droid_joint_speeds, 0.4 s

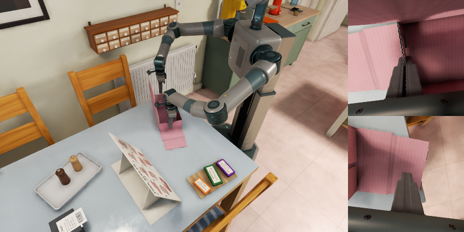R joints 77 38 -100 99 -103 74 -116, 593 -208 60, 0 0 -100, -1 -100 0, 0. L joints 75 31 -99 95 75 -75 67, 599 145 42, 0 0 -100, 0 -100 0, 2. Torso joints 756. Base. Camera 835 1104 1100, -19 -69 -70, -97 24 2

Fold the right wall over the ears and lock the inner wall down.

[-0.14, -0.03, -0.04, -0.12, -0.11, -0.13, -0.05, 1.00, -0.02, 0.17, 0.01, 0.03, 0.00, 0.02, -0.13, 1.00, 0.000, 0.000, 0.000, 0.000]
